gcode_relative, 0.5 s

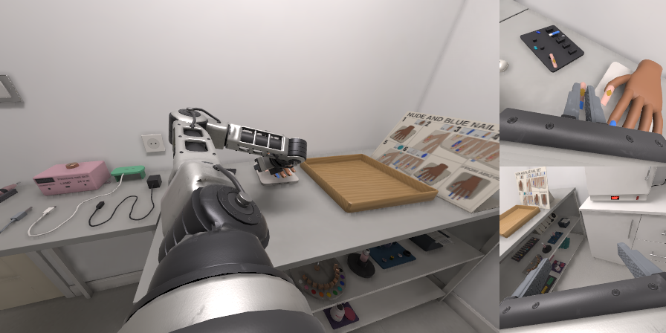R 379 -301 242, 76 49 -42, 55 -84 0, 110. L 215 650 100, -30 76 -58, 93 37 0, 10. Base. Head 78 27. Camera 59 89 395, 19 87 -45, 98 -21 0

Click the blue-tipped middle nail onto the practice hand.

T2 G91 G1 X82.7 Y-53.3 Z-9.2 A0.1 B0.2 C-20.1 S5.6
